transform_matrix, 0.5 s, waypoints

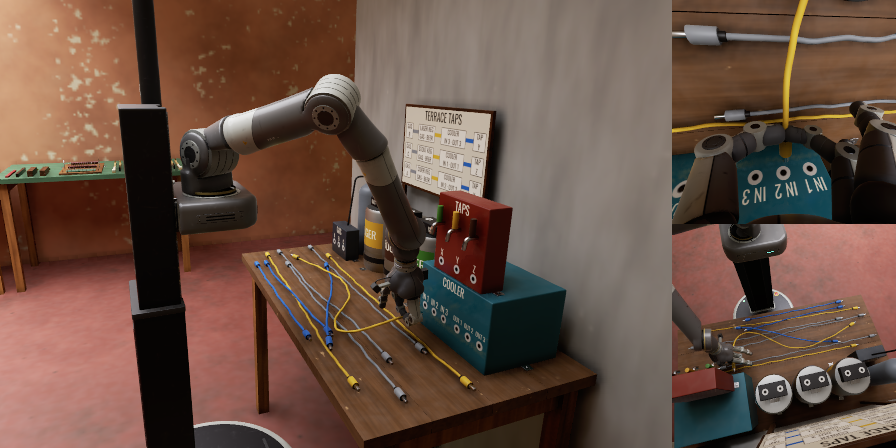R 543 -219 64, 16 15 -98, 8 98 16, 0, tips 0 -10 157, 30 94 176, 0 8 159, -30 94 177. Base. Camera -150 -1258 696, 40 87 -28, 91 -41 2
matrix: -0.984 0.076 0.163 0.543 0.101 0.984 0.149 -0.219 -0.149 0.163 -0.975 0.064; gripper: 0.000; thumb: 0.000 -0.010 0.157; index: 0.030 0.094 0.176; middle: 0.000 0.008 0.159; ring: -0.030 0.094 0.177
base: 0.000 0.000 0.000

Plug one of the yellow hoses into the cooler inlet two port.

matrix: -0.982 0.075 0.173 0.551 0.103 0.983 0.154 -0.219 -0.158 0.169 -0.973 0.063; thumb: 0.000 -0.002 0.152; index: 0.030 0.092 0.177; middle: 0.000 -0.005 0.152; ring: -0.030 0.092 0.178
